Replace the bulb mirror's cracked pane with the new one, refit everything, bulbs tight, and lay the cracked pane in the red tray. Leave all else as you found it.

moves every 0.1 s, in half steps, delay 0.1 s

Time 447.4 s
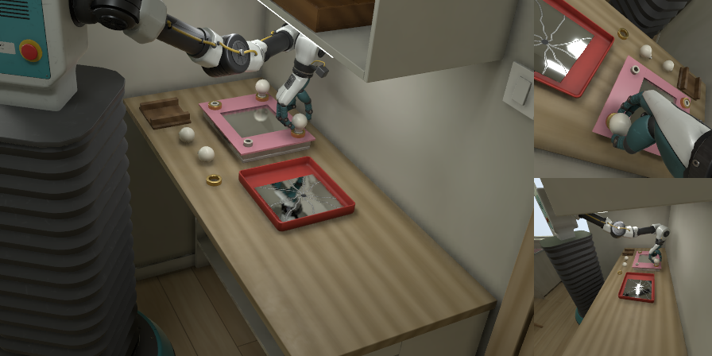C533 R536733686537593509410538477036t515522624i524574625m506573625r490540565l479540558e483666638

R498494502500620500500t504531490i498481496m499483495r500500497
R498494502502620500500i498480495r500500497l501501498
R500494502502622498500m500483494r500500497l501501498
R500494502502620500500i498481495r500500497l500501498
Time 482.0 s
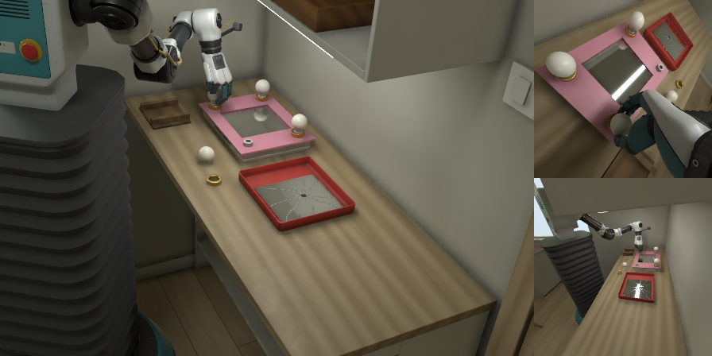C533 R474733722481593533548538421034t510523624i524572625m506573625r490543556l478541551e440678652

R492494495500554500500t509525492m500485495
R496494498500530500500t512525493i498485496
Rt513524493m500486495
Rt514523494m500487496
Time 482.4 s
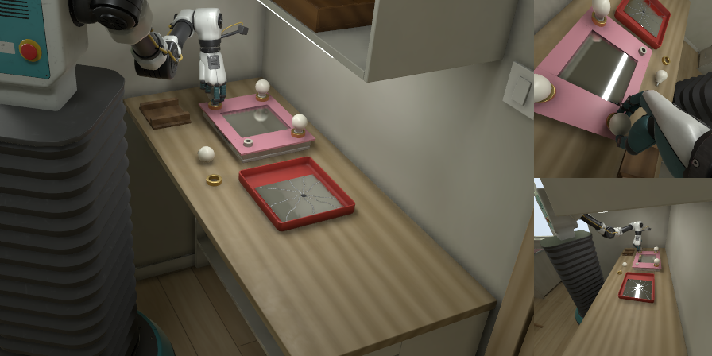C533 R473733722489593536527538412033t508524623i526572625m506572625r490543556l478541551e440677654

Ri496486497
Rt511517496i497489498m500490497
Rt504506499i499496499m500497499
Rt500499500i500501500m500501500
Rt500497500i500503500m500503500
Rt500495500i500505500m500504500
R498496498t504486500i499511499m500511499r500498504l500499501
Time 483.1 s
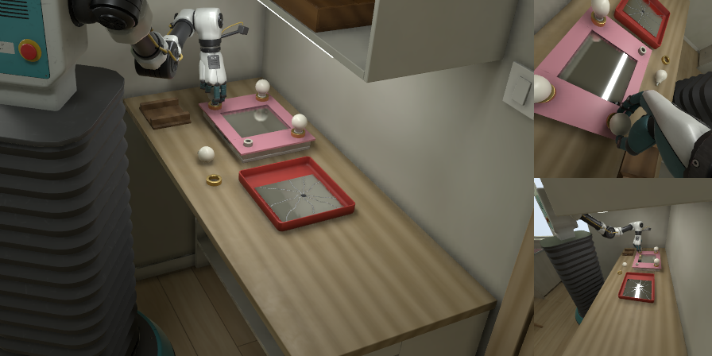C533 R474733722489593536527538412039t508521623i526575626m506576626r490543556l478541551e440676654

Rt506489501i499509500m500512499l501498506
Rt506493501i499505500m500506500r500498507l500499504
Ri499500500m500499500r500500504l500499503
Rr500500502l500500502
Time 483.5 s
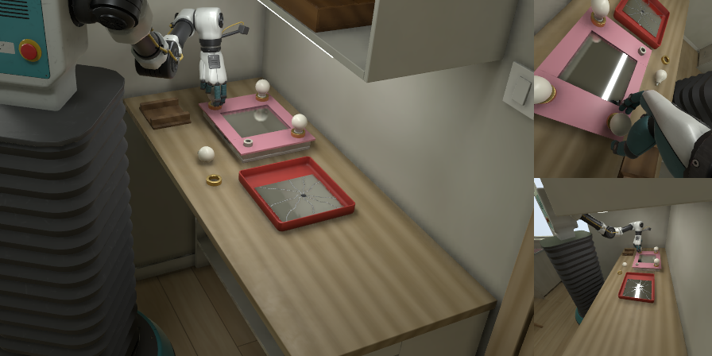C533 R474733722489593536527538411060t513510624i525584626m506586625r490541561l478540556e440677654

R498492498500494500500r500500502
R504472496500460500500t501500500
R509448495500424500500l501500502
R513436489498402500500r500500502
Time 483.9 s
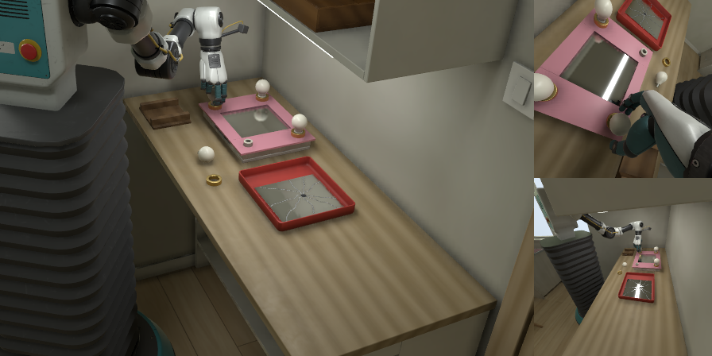C533 R474730722484593534540538417058t514510624i524583625m506583625r490541564l478540557e440678652

R512440481498398498500
R508468453496412496500l500500501
R501498422495424491500t500501500r500499501
R499518400493434487500
